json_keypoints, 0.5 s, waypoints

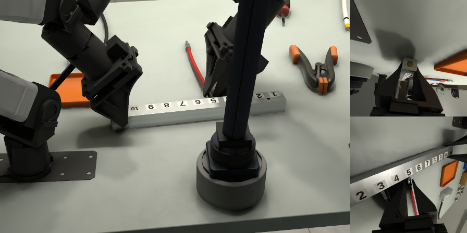R 222 6 21, -6 56 -83, -12 82 56, 18. L 166 166 18, 9 -62 -78, 99 12 1, 30. Camera -638 103 578, 82 -3 -58, -4 -100 -1
{"right": {"points": [229.0, -60.5, 120.5, 224.2, -9.2, 10.5, 219.7, 22.1, 31.8]}, "left": {"points": [155.6, 240.3, 111.5, 190.5, 169.5, 17.8, 141.0, 163.3, 17.3]}}

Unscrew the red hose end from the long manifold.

{"right": {"points": [217.9, 29.8, 140.4, 224.1, -3.7, 23.7, 218.5, 33.7, 18.9]}, "left": {"points": [155.5, 240.4, 111.5, 185.6, 169.0, 17.7, 146.0, 164.0, 17.3]}}
